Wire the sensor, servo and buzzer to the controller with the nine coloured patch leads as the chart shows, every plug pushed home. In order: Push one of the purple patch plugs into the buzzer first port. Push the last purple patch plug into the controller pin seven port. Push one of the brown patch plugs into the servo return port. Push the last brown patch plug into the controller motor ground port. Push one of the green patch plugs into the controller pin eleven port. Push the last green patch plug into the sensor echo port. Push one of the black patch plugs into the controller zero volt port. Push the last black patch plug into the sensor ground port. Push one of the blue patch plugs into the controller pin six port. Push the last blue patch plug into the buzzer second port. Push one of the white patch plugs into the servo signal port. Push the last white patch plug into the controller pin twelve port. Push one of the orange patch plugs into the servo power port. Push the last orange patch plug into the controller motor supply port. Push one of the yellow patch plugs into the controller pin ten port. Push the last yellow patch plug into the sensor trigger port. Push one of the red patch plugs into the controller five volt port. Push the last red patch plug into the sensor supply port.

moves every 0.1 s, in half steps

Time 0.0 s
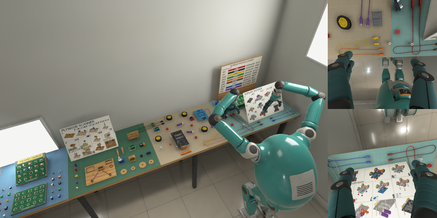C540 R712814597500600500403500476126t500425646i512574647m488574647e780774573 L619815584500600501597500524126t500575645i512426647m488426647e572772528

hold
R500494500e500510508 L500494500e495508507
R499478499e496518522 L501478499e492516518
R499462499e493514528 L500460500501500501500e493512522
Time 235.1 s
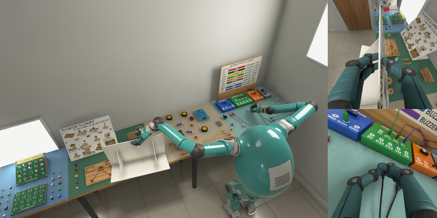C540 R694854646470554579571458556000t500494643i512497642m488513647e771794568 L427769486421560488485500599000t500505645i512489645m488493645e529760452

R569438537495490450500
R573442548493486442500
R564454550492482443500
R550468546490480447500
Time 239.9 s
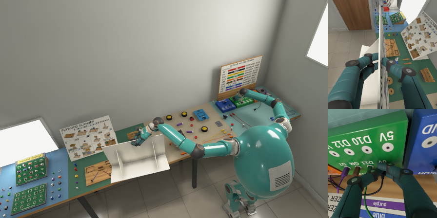C540 R665855682501582557402512485000t500494643i512497641m488513646e724814605 L426769486421561488485500599000t500505645i512489645m488493645e529760452

hold
hold
hold
R500526500
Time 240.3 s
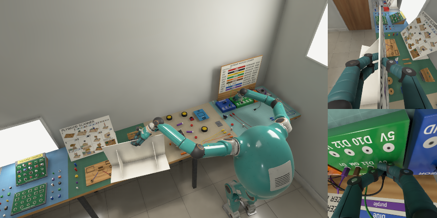C540 R665855682501582557402512485000t500495642i512497641m488514647e724814605 L426769486421561488485500599000t500505645i512489645m488493645e529760452

R500520500
R500514500
R500512500
hold
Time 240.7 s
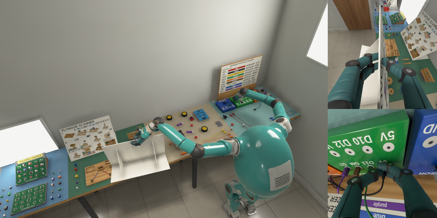C540 R665855682501583556402512485000t500495642i512497641m488514647e724814605 L426769486421560488485500599000t500505645i512489645m488493645e529760452

hold
R500508500t500514492i500493496m500484494
R500504500t500499500i500499500m500499500
R500500500t500499500i500501500m500501500
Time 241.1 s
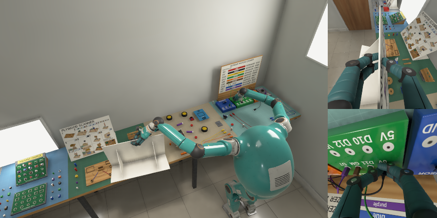C540 R665854682501583555402512484000t500493643i512498642m488515648e724814605 L426769486421560488485500599000t500505645i512489645m488493645e529760452

R500498500t500498500i500502500m500503500
Rt500498500i500504500m500503500
R501494499t500495500i500511501m500505499
R500478492t500493501i500514503
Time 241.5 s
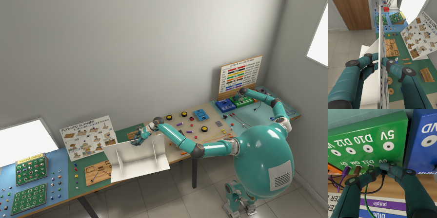C540 R665853682502583555402512485005t500489643i512504642m488519647e724813605 L426769486421560488485500599000t500505645i512489645m488493645e529760452

R500462479t500493502i500513504m500501499
R502454455507500502500t500495502i500509503m500498500
R512454435515500508500t500496501i500506502m500497500e562480479
R547470430522504521500
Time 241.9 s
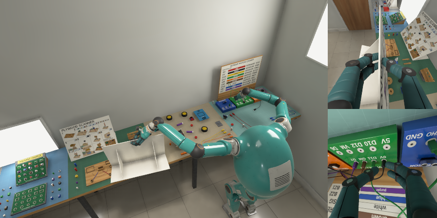C540 R667843671498579562401509485017t500483645i512515646m488518647e731810603 L426769486421560488485500599000t500505645i512489645m488493645e529760452

R584488435521506538500
R593502445501510558500
R580502457477510572500
R565500471462510572500
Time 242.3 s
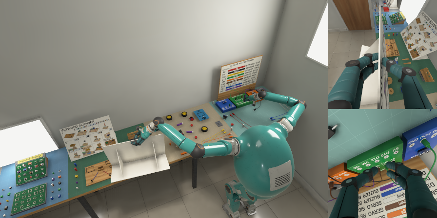C540 R684843660470574560406466495018t500482645i512516646m488517647e760803583 L427769486421560488485500599000t500505645i512489645m488493645e529760452

R555498477456512564500e554462435
R550500484448512558500e535510455
R550504484438512556500e520542474
R553506484431514555500
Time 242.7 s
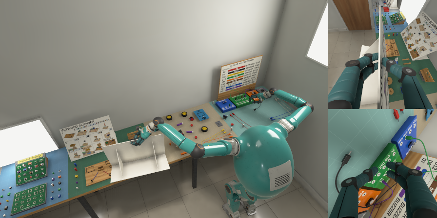C540 R694843655441574533430433525018t500482645i512516646m488517647e768801573 L426769486421560488485500599000t500505645i512489645m488493645e529760452

R548518481424512550500
R542518484423510543500
R538524485419510536500
R533526486422508527500
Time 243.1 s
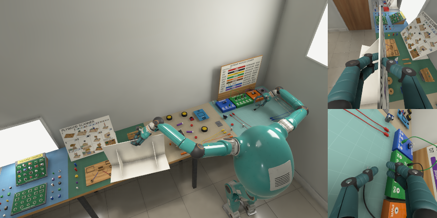C540 R702847651423563503452439563018t500482645i512516646m488517647e765813577 L426769486421560488485500599000t500505645i512489645m488493645e529760452

R526526487432504521500
R516528491448502512500
R509532495466502504500
R504524499483500499500
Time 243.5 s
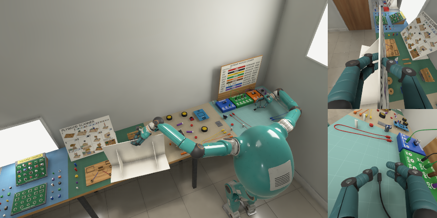C540 R706852648416552483460464584018t500482645i512516646m488517647e757820584 L426769486421560488485500599000t500505645i512489645m488493645e529760452

hold
hold
R500502500
R500512503500498500500
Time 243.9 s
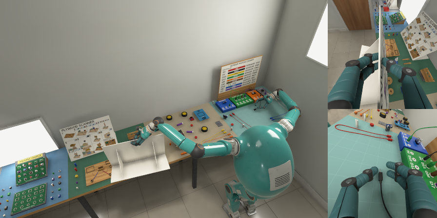C540 R707854648416552481460466585018t500482645i512516646m488517647e755821585 L426769486421560488485500599000t500505645i512490645m488493645e529760452

R497524506
R495532507500496500500
R498534507
R497530506500498500500
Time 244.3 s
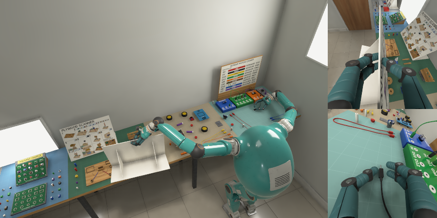C540 R706861650417551479458466584018t500482645i512516646m488517647e751823588 L426769486421560488485500599000t500505645i512489645m488493645e529760452

R499524501
R500516500
R501512501
hold
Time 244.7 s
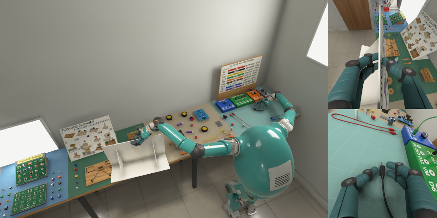C540 R706864650417551479458466584018t500482645i512516646m488517647e749825588 L426769486421560488485500599000t500505645i512489645m488493645e529760452

Rt500500501
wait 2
Rt500504500i500496500m500495500
Rt500505500
Rt500505500m500495500
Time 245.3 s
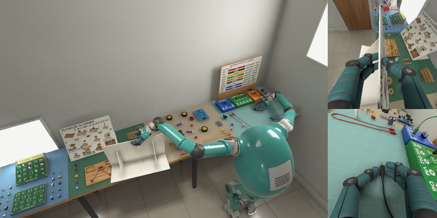C540 R706864650417551479458466584012t500485645i512514646m488514647e749825589 L426769486421560488485500599000t500505645i512489645m488493645e529760452

Rt500505500i500496500m500494500
Rt500505500i500496500m500494500
Rt500499500m500499500
Ri500496501m500500499
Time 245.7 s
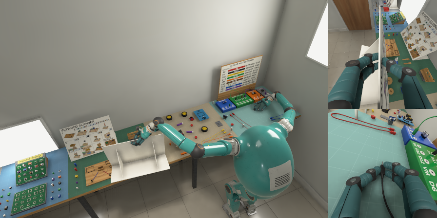C540 R706864650417551479458466584006t500488646i512510646m488512648e749825589 L426769486421560488485500599000t500505645i512489645m488493645e529760452

Rt500499499i500496500
Ri500495500
Rt500506498i500496498m500494498
Rt500514494i500492495m500487495
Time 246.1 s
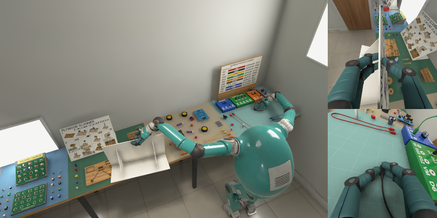C540 R706864650417551479458466584005t500487645i512506646m488512647e749825588 L426769486421560488485500599000t500505645i512489645m488493645e529760452

Rt500516493i500491495m500486495
R501488499i500492496m500485494
R501466499t500513494m500484494
R500438500503502497500m500483493
